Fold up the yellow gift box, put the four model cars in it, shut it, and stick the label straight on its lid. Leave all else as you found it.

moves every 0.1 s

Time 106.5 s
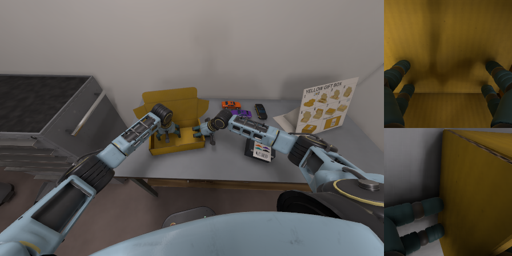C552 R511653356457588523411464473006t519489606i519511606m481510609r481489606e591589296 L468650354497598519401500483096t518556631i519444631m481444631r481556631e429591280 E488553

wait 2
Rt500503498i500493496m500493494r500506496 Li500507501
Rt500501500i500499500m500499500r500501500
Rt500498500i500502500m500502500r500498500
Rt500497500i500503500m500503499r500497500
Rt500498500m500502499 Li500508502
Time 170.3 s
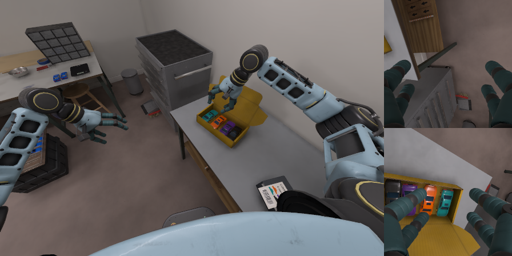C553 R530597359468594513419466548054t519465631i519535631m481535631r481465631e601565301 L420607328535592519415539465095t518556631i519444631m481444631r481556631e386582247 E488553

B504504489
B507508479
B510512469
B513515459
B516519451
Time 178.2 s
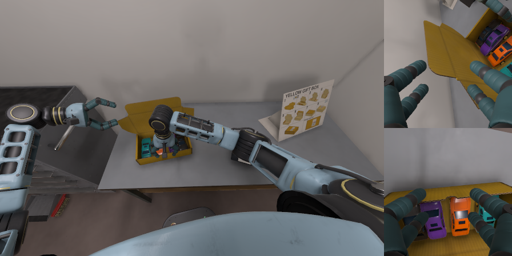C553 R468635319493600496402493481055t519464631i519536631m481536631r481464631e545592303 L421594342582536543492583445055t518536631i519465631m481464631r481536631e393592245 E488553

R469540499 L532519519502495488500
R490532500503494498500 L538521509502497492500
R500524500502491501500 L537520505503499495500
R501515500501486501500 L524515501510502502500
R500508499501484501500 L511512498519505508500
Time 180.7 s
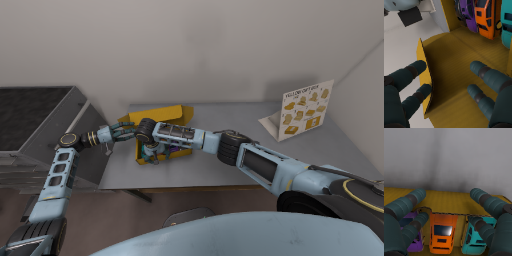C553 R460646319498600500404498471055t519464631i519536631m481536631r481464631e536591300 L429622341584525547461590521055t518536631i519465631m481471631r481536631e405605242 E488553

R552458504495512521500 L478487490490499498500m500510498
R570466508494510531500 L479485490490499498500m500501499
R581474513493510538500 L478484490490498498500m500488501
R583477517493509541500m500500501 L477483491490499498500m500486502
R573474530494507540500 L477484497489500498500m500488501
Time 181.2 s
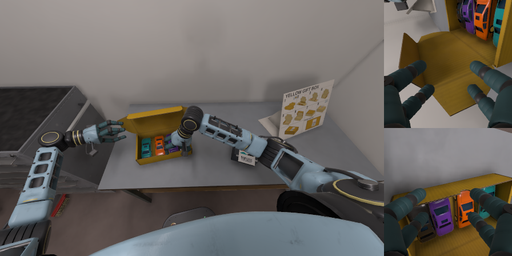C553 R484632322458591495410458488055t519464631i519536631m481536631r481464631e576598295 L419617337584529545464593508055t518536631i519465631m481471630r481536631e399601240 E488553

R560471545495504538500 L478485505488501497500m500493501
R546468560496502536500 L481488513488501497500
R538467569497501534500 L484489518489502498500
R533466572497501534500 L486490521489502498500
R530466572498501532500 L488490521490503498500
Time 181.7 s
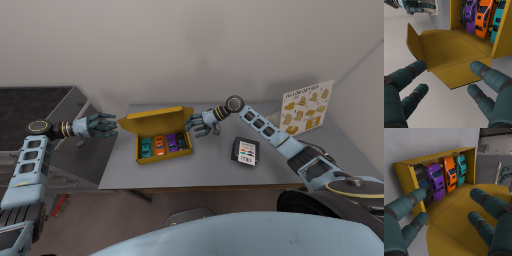C553 R503620344421560491440420495055t519464631i519536631m481536631r481464631e592595288 L412612342586533538467594493055t518536631i519465631m481464631r481536631e397594251 E488553

R520470573498502528500 L492492516492502499500
R509476571499502522500
R501484552500501514500
hold
R498496509501501503500
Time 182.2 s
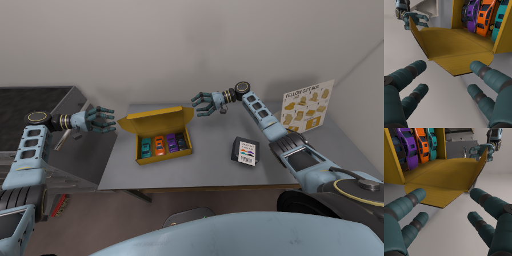C553 R507611368407535490465406497055t519464631i519536631m481536631r481464631e579592299 L409610345587534534468594487055t518536631i519465631m481464631r481536631e397588258 E488553

hold
hold
hold
hold
R485500498 L515499505
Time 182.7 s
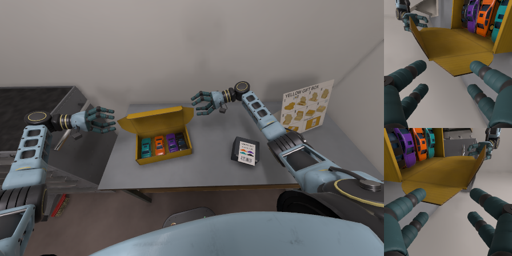C553 R507610369406534491466406497055t519464631i519536631m481536631r481464631e579592300 L409610346587534534468594487055t518536631i519465631m481464631r481536631e397588259 E488553

R469499496 L530499510
R457499493 L543499514
R453499492500501500500 L546499514500499500500
R455500492500508500500 L544499514500492500500
R460499494500517500500 L538499512500484500500e507522478
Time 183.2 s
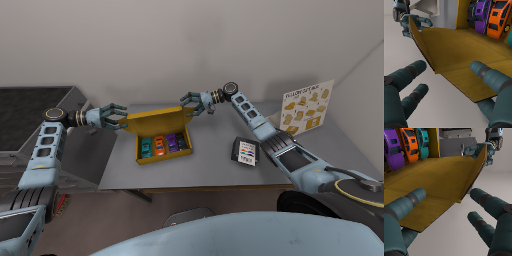C553 R492611367406534493466406498055t519464631i519536631m481536631r481464631e572594300 L424610351587535536468594486055t518536631i519465631m481464631r481536631e401593258 E488553

R475500496500528500500 L525499508501473500500
R489499498500536500500 L512499502501464499500
R501499497500542500500 L502498497501458499500
R504498495501545501500e522521462 L498498494501455499500
R504497493502546502500e499530454 L498498493502453499500
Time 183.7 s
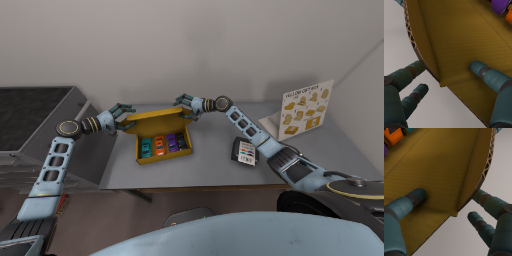C553 R486612368414537535466407515055t519464631i519536631m481536631r481464631e580602289 L428611354561537570476593472055t519536631i519465631m481464631r481536631e401603240 E488553

R503495493503546503500t499499500e468541445 L499497492503453499500e527526458
R502495493502546503500 L503495493504455499500e555536471
R501496494501546502500r500500499 L505495494503457499500e582541484
R500497494501544501500 L506495494502459499500t500500501
R499498493500540500500t500502500 L506496494501462500500
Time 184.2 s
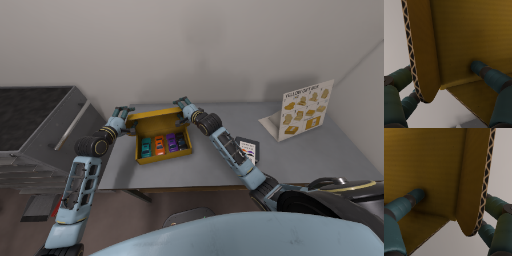C553 R486611366448534578481406529058t519462631i519536631m481536631r481464631e560616267 L429611353511535593496594466056t519537631i519465631m481464631r481536631e421615228 E488553

R499498493500529500500 L505498495500472500500
R501499496500515500500t500503500 L502499497500485500500t500499500
R506499500500495500500 L495501498500504500500
R513500502500479500500t500503500r500499500 L488501497500521500500t500498500
R518499501500468500500 L484501494500532500500
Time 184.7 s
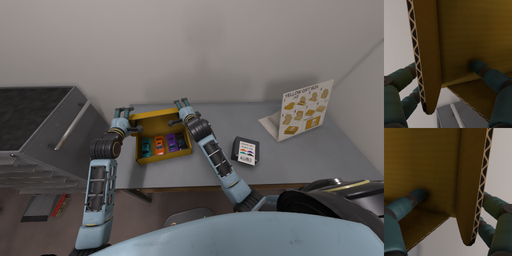C553 R487610366459534585485406531055t519464631i519536631m481536631r481464631e551617261 L428610352498534594501594466056t519537632i519465631m481464631r481536631e431617228 E488553

R521500497500464500500 L483500488500537500500e393458488
R526498489500468501500t500499500 L482499478500532500500t500499499
R531498481499474501500 L480498469499525500500t500500499
R536499481495483499500 L476498468495516499500
R539501487490489496500 L472500472489510499500t500501500
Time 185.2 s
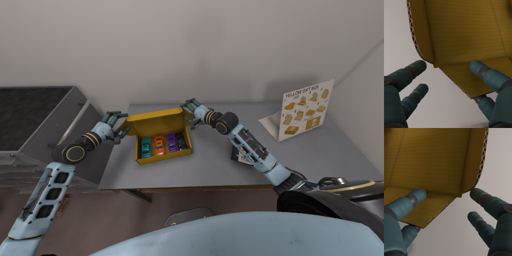C553 R496610361430535562474406524055t519464631i519536631m481536631r481464631e585609271 L422610343535535587487594467055t519535631i519465631m481464631r481536631e398602220 E488553

R538505501483494492500 L467504484482506499500
R536509513478496489500 L463508496475504500500
R529512524474496484500 L464512509469505503500
R520514530472494481500 L468514518466506505500
R507515533474490485500 L478515526470509502500
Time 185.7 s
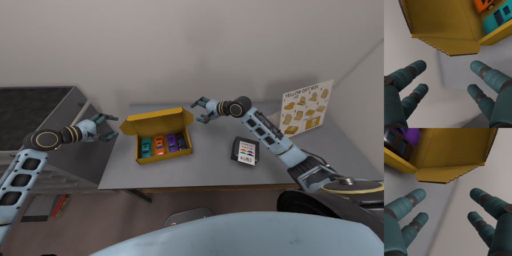C553 R509615366434561543458422546056t519464631i519536631m481536631r481464631e592599284 L409615342540561568483578440055t519536631i519465631m481464631r481536631e388591229 E488553

R495514532477487492500 L490514531476512497500
R481513523481485501500 L507513530484514491500
R472511514486486507500 L520510526490515488500
R476507506491490507500 L520507516495510490500
L514503507
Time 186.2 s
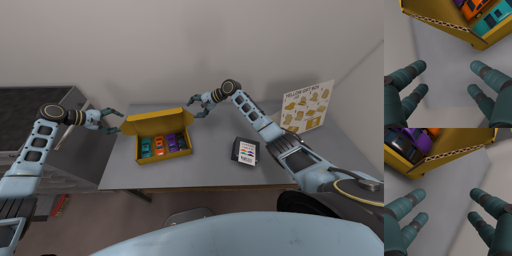C553 R503621374430570513447436556056t519464631i519536631m481536631r481464631e577593299 L410621352557570543478564426055t519536631i519465631m481464631r481536631e394589253 E488553

hold
R499499498 L502499499
L501499499
hold
R496500495 L506500497501501500500
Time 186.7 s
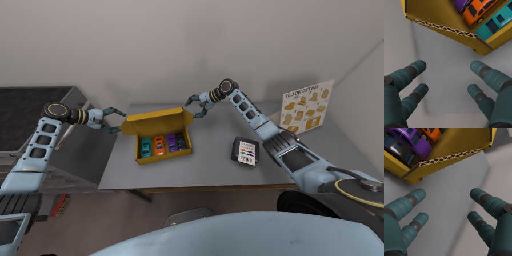C553 R501621374429569511447436556056t519464631i519536631m481536631r481464631e575593300 L412621353559569542478564426055t519536631i519465631m481464631r481536631e395589255 E488553

R489499486501499501500 L517499493
R484499480 L524499490502501500500
R483499480 L524498490
R485499484 L521499492
R486499487500500501500 L518499494
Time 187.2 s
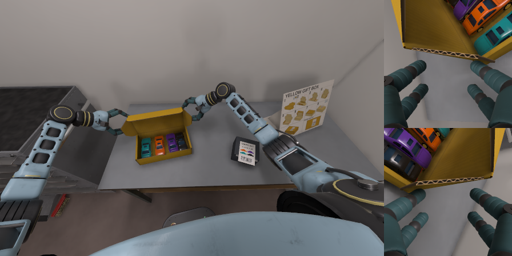C553 R496621369428569511447435555056t518464631i519536631m481536631r481464631e575595298 L419621351559568543477565428055t519536631i519465631m481464631r481536631e395592251 E488553

R487500488 L517500496
R486500489 L518500497
R489501488503498503500 L516501495503502498500
R494502485508494507500 L513502490510506497500
R500504482513491511500 L509504485516509496500
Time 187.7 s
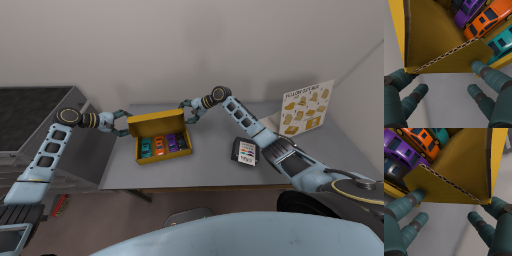C553 R491621364426566511447432552056t518464631i519536631m481536631r481464631e575598296 L425621349561566543476568430056t518537631i519465631m481464631r481536631e395594248 E488553

R503506479516489513500 L507506481520511496500t500498500
R503507479518489513500t501501500 L507507479522511497500
R504509479519489512500 L507509479522511498500
R504510480520489510500 L507510480523511499500
R504512481521489509500 L506511481523511501500t501499501
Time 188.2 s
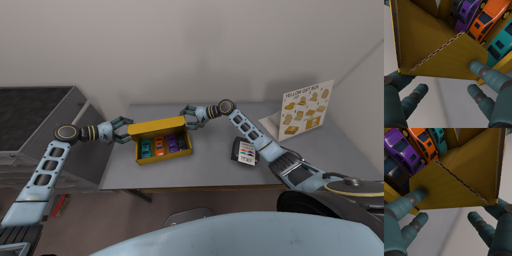C553 R492624357415550513454415525057t519464631i519537631m481536631r481464631e581604286 L428624342570550550470585457056t518536631i519464631m481464631r481536631e397599238 E488553

R503513482522490508500 L506512482523510502500
R503514482522490508500 L506514483523510503500
R503515483522491507500i500498500 L506515484523509504500
R503516484523491506500 L506517485523509505500
R503515487521492505500i500497500 L504516486521508505500t500500499i500501501
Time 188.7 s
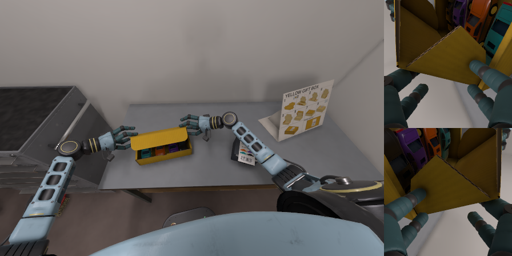C553 R493629350408537514462408492057t519464631i519538631m481536631r481464631e582608276 L430629336576537554462592490056t519535632i519463631m481464631r481536631e401605230 E488553

R505513490517494504500 L501513489517506504500
R505509493512496503500t499500500i500496500 L500510492512504503500
Li500502500
L500502497i500503500
R501501499i500496501 Lt499501501
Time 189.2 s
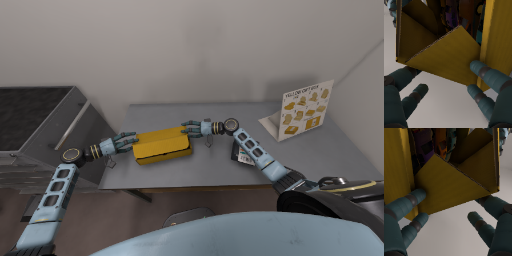C553 R494633348406531514466409474057t518464631i519537631m481536631r481464631e582610272 L430633333577531555458590508057t519536631i519463632m481464631r481536631e404607228 E488553

Li500503499
hold
Lt500501500i500503499
R500502499i500495499
R500504498t501499500 L500498499499499500500
R500506498 L499488495493493502500i500503500
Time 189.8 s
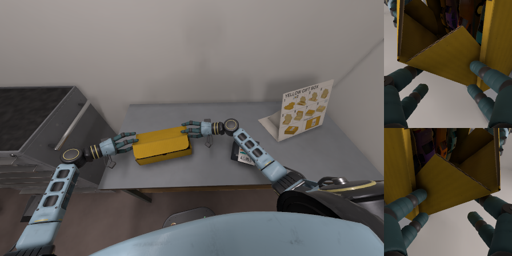C553 R494633348406531515466409474055t518466631i519537632m481536631r481464631e581610272 L430632333577532555458591507056t518536631i519464631m481464631r481536631e404607228 E488553

R500508498t501498501 L498477491485486503500
Ri500494499 L497466487480480504500i500501500
Rt501494501 L497462486478477504500i500499500
Rt501492501i500492499 L498460486478476504500
Rt501491501i500491499 L501461487477476504500i500498500
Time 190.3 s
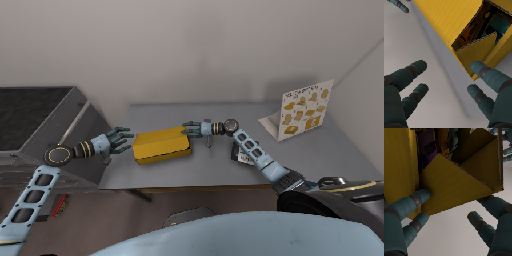C553 R494634349406531515466410474053t518469631i519539631m481536631r481464631e581610273 L428620328557553563455584469055t518536631i519465631m481464631r481536631e394599218 E488553

Rt501490501 L508465488478475504500
Rt501489500i500490499 L517470489479474504500i500499500
Rt501488500 L532479490482473504500
Rt501487500i500490499 L544486492485473504500
Rt501486500i500490499 L553492494488473504500
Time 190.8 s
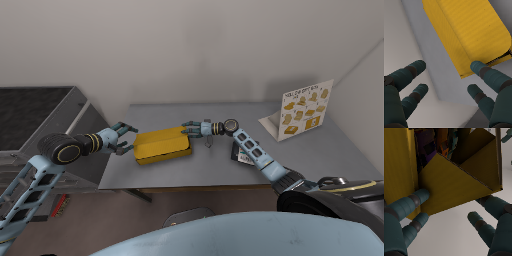C553 R494634349406531515466410474053t518468631i519537631m481536631r481464631e581610273 L438612324531573561468568434056t518536631i519464631m481464631r481536631e389593223 E488553

Rt501485500i500490499 L556493496490472504500
L557492498493471503500
Rt501484500i500490499 L558489500495470502500
Rt502484500 L558488502498470501500
Rt502483500 L558488504499470500500
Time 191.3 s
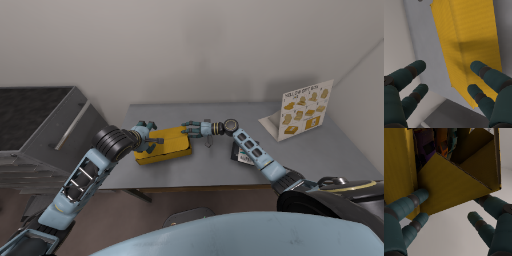C553 R494634349406531515466409474052t519467631i519536631m481536631r481464631e581610273 L460609324503579561496561421056t518536631i519464631m481464631r481536631e407605246 E488553

Rt502482500 L554497506496471499500
L548508507492474499500
Rt501481500 L532525508486482498500
Rt501480500i500493500 L516538509482491497500
L504542509484497496500
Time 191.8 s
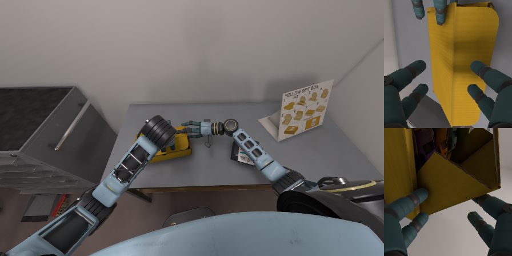C553 R494633349406530515467409474051t519467631i519534631m481536631r481464631e580610273 L474616327488588547520548415056t518536631i519464631m481464631r481536631e429608260 E488553

Rt501479500 L499540508488500497500
L497534510492500498500
Rt501479499i500495499 L496529512495500498500
Rt501478499 L496524514496500498500
Ri500499500 L496521514496500498500
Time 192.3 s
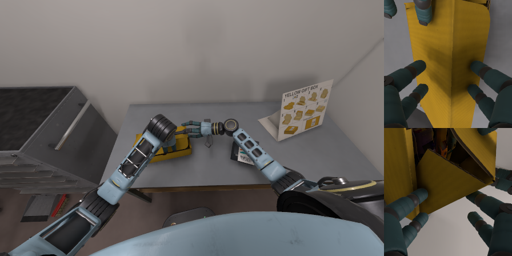C553 R494633349406530515467409474047t519466631i519530631m481536631r481464631e581610273 L473629332491592537522538410056t518537631i519464631m481464631r481536631e431609259 E488553

Rt501477498i500505500 L497520510497501499500t500499500
Ri500506500 L498519505
Rt501476498 L499519500r500499500
L499518497499500500500t501498500
L499514497494500499500r500498500
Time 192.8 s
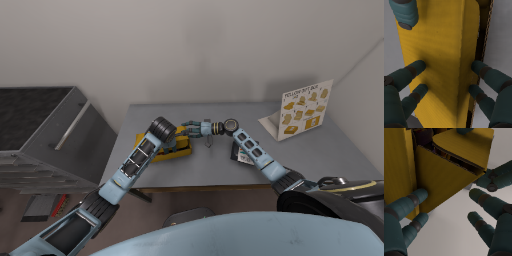C553 R494633349406530515467409474053t518466631i519535631m481536631r481464631e581610273 L473636333492594534521535409057t519537631i519463631m481463631r481537631e432609259 E488553

Rt501475498 L499511497487500497500
Rt501475497 L499509498482500496500
Rt502475497 L499509498480500495500t500497500i500505500m500505500r500495500
Rt502475497 L500507498485500496500t499494499i500510499m500510499r500490499
Rt502475497 L500505496
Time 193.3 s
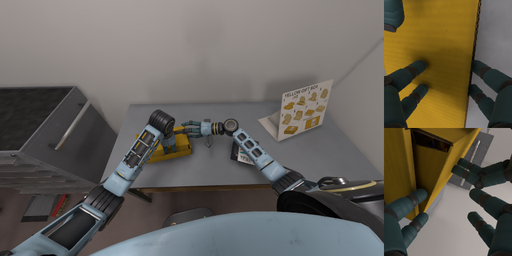C553 R494633349406530515467409474053t519466631i519535630m481536631r481464631e581610273 L473638331497599515522515404055t519535631i519464631m481464631r481535631e435608262 E488553

L501500491495500499500m500508499r500493499
Rt502474498 L502497484498500500500t500497500i500506500m500507500r500495500
Rt501473498 L500494476504500501500m500506500r500497500
L497494470511500503500t500504501i500498501m500499501r500505501
L497504473512500503500r500506500
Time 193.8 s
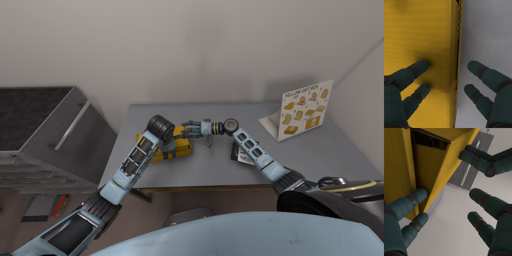C553 R494633349406530515467409474054t519465631i519535630m481536631r481464631e581610273 L473636324495598520522521405051t518534631i519466631m481466631r481533631e433610258 E488553

Rt501472497 L498517481510500502500r500505500
L500526489507500501500m500498500
L500528494505500501500
L500522496503500501500
Li500504499m500504499
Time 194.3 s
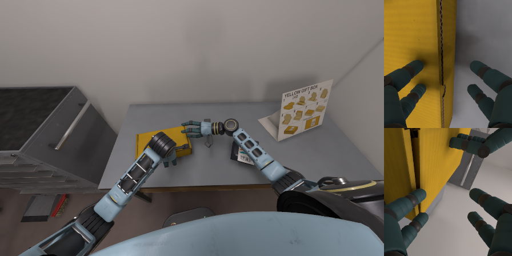C553 R494633349406530515467409474054t518465631i519535630m481536631r481464631e581610274 L473644320493595530521531407059t518536631i519461631m481461631r481536631e429613249 E488553

Rt502472497 L499508500
Li500505499m500505499
Li500505500m500505500
Li500505500m500505500
Li500505500m500505500
Li500505500m500506500
R500507498t500504502i500488501m500488500r500512501 L499498499t500488499i500513500m500513500r500488500
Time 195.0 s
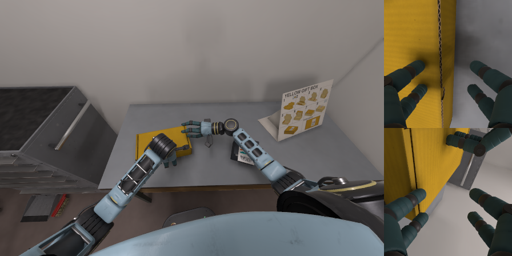C553 R494633349406531515467409474054t519465631i519535630m481536631r481464631e581610273 L473645320493595530521531407057t518536631i519463631m481463631r481536631e429614248 E488553

R501502496t500510501 L499492499
R501499495t500512500i500488500m500487499r500512500 L496477497500501500500t500493500i500512500m500512500r500489500e495497505
Rt500504499i500496499m500495499r500504499 L489458491501504500500t500496500i500505500m500505500r500495500e489494506
R502493497t500511497i500486496m500485496r500514496 L478448487503512499500t500499500i500501500m500501500r500498500e475492502
R504491498t500504500i500497500m500497500r500504500 L464452487505524498500t500494499i500506499m500506499r500493499
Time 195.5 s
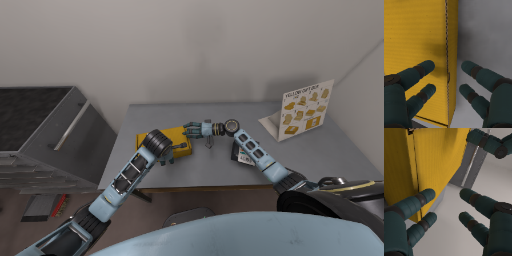C553 R495633347406531514466409474027t519478631i519521630m481521630r481478630e582610271 L470635318495595532518532407033t518524631i519475631m481475631r481524631e426612248 E488553

R510485499t500506499i500492498m500492498r500508498 L454462491506535498500t500499500i500501500m500500501r500499500
R517475499t500498500i500503501m500502501r500497501 L448470495508542498500t500496499i500506499m500506499r500494498
R524465496t500499500i500503501m500503501r500498501 L448474496509544498500t500501500i500499500m500499500r500502500
R527457491t500498501 L448476497509545498500
R524461489i500502501 L449476497509545498500t500502501i500498501
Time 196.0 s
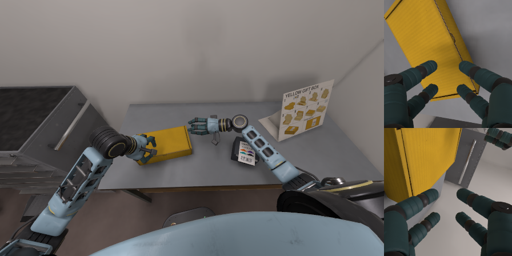C553 R502623346406531515466410475023t519480631i519519630m481519631r481481631e589607270 L452622316517591538470541414028t518522630i519478630m481478631r481521630e403604238 E488553

R515474491 L448476497509545498500
L457480498508537498500
L472486499506524498500
L487493500
hold
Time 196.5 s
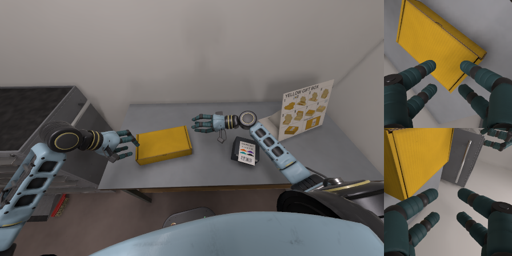C553 R506616344406531514466410474024t519480631i519520631m481520631r481480631e594605269 L438615315536587534437550440030t518523631i519477631m481477631r481523631e390594230 E488553

hold
hold
B500500499
B497504492
B493511478
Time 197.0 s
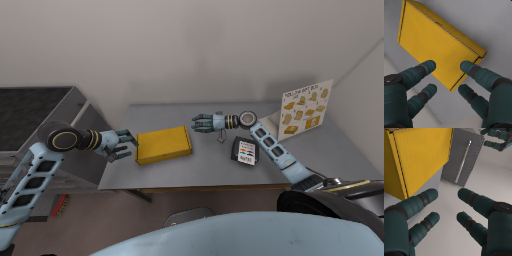C553 R506616344406531514466409474024t519480631i519520631m481520631r481480631e593605268 L437615315537587534437550441030t518523631i519477631m481477631r481523631e389594230 E488553

B488519461
B483526447
B480531437
B478535430
B478536427
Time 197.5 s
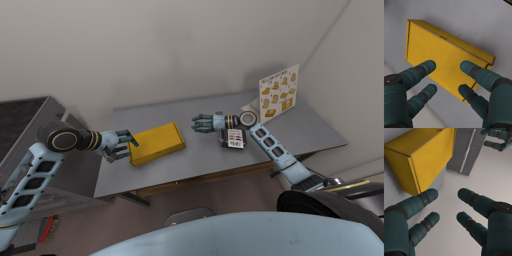C553 R506616344406531514466409474024t519480631i519520631m481520631r481480631e593605269 L437614315537587534437550441030t518523631i519477631m481477631r481523631e389594230 E488553

B478536428
B480533434
B483528443
B487521456
B491513471
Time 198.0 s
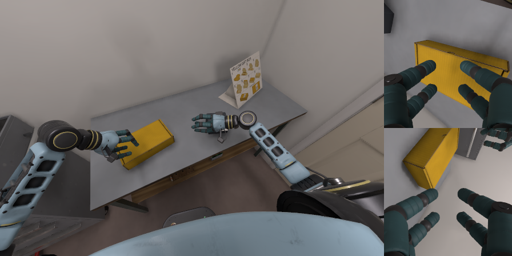C553 R506616345406531514466410474024t519480631i519520631m481520631r481480631e594606270 L437615316537586534437550441030t518523631i519477631m481477631r481523631e390594231 E488553

B496506487
hold
hold
hold
hold
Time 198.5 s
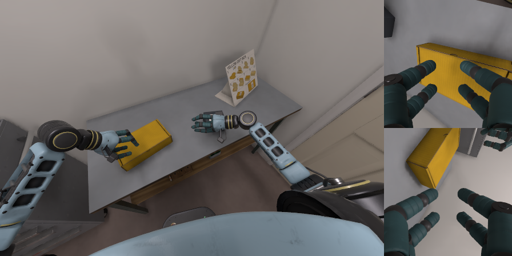C553 R506616344406531514466409474024t519480631i519520631m481520631r481480631e593605269 L437615315537587534437550441030t518523631i519477631m481477631r481523631e389594230 E488553

hold
R507501499495504488500
R514503501490507476500
R520504502485510466500
R523504503484512463500
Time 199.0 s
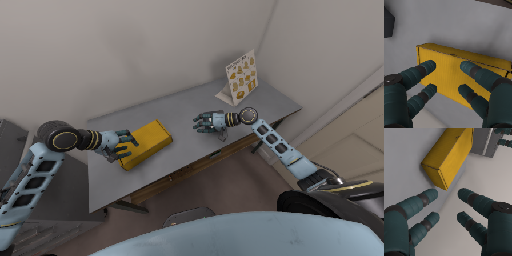C553 R509618344415550516448416484024t519480631i519520631m481520631r481480631e598600273 L437615315537587534437550441030t518523631i519477631m481477631r481523631e390594230 E488553

R525505503484515462500
R527506503485519464500
R531508503489526471500
R533509503494533480500
R532510502501538493500e515498480
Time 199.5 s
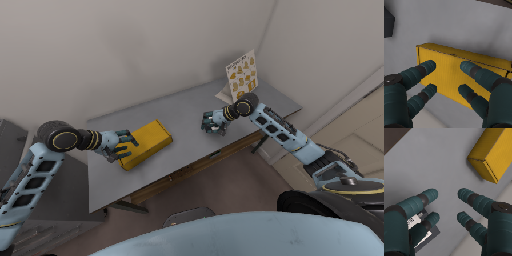C553 R521622346451584522417447518024t519480631i519520631m481520631r481480631e602592282 L437615315537587534437550441030t518523631i519477631m481477631r481523631e390594230 E488553

R529510501508539503500e519502464
R525509499515537512500e520506451
R522508499519535516500e515510443
R518508498521533520500e503519435
R516507498522532521500
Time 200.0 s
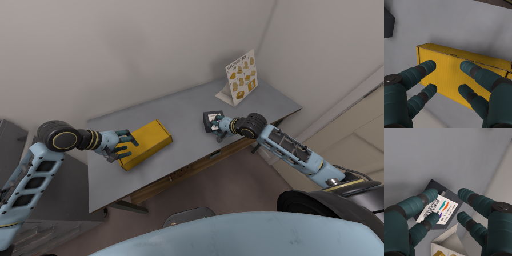C553 R531625348461571558443432545024t519480631i519520631m481520631r481480631e608594264 L437615315537587534437550441030t518523631i519477631m481477631r481523631e389594230 E488553

R516507498523532521500
R517507498524532521500
R518508498524533521500
R517509497522531519500
R512508496516523514500
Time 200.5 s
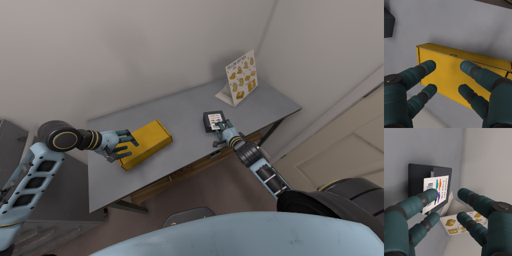C553 R537627349477538590486408535024t519480631i519520631m481520631r481480631e588609233 L437615315537587534437550441030t518523631i519477631m481477631r481523631e390594231 E488553

hold
R503503498
hold
hold
hold
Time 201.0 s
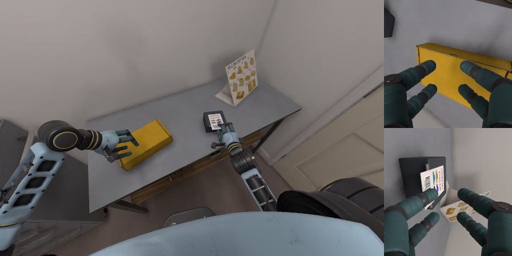C553 R539628349485529594496404529024t519480631i519520631m481520631r481480631e575611225 L437615316537587534437550441030t518523631i519477631m481477631r481523631e390594231 E488553

R501514498501501500500t500503499i500497499m500497499r500503499
R501528498503502500500t500506498i500492498m500492498r500508498
R501538501506502501500t500502500i500497500m500498500r500502500
R499537505508501501500t500498501i500502501m500502501r500498501
R498529510509501501500
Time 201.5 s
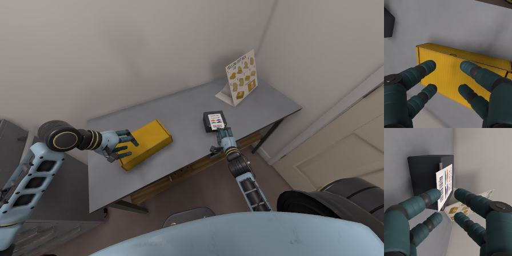C553 R540638350487524596497403524017t519483631i519516630m481517630r481484630e566612223 L437615316537587534437550441030t518523631i519477631m481477631r481523631e390594231 E488553

R497520514507500501500m500502501
R497510517505500501500i500501500
R498504517
R499501516
R499500513
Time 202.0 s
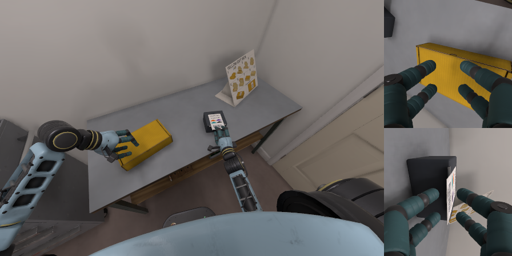C553 R538643356487517598498401517022t519481631i519519631m481519631r481481631e557615229 L437615315537587534437550441030t518523631i519477631m481477631r481523631e390594230 E488553

hold
R500499504
hold
hold
hold
